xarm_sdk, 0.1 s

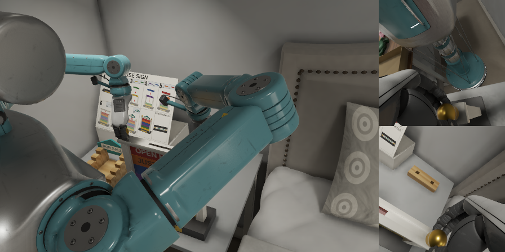R 477 -48 1075, -34 -1 -94, 94 5 -34, 22, tips 13 26 124, 24 63 125, 6 64 125. L 410 212 1075, 25 23 -94, 69 64 34, 22, tips 16 -26 124, 24 -63 125, 6 -63 125. Base. Camera -51 -478 1613, 63 55 -55, 63 -78 -6
right.set_servo_cartesian([477.1, -47.8, 1074.8, -160.3, -0.4, 93.0])
right.set_gripper_position(197)
right.move_thumb(12.7, 26.3, 124.1)
right.move_index(24.2, 63.0, 125.2)
right.move_middle(6.0, 64.1, 125.2)
left.set_servo_cartesian([409.6, 211.6, 1074.7, 160.1, 0.1, 132.8])
left.set_gripper_position(198)
left.move_thumb(16.4, -25.6, 124.0)
left.move_index(23.5, -63.1, 125.0)
left.move_middle(5.7, -62.7, 125.2)
base.move(0.0, 0.0, 0.0)

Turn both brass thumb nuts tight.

right.set_servo_cartesian([477.0, -48.2, 1074.8, -160.2, -0.3, 73.8])
right.set_gripper_position(61)
right.move_thumb(20.2, 56.3, 113.0)
right.move_index(21.2, 48.5, 119.7)
right.move_middle(5.5, 49.2, 118.7)
left.set_servo_cartesian([408.7, 212.8, 1074.2, 159.9, -0.3, 113.8])
left.set_gripper_position(68)
left.move_thumb(17.4, -57.3, 112.0)
left.move_index(21.5, -48.2, 119.8)
left.move_middle(5.4, -46.2, 117.6)
base.move(0.0, 0.1, 0.0)
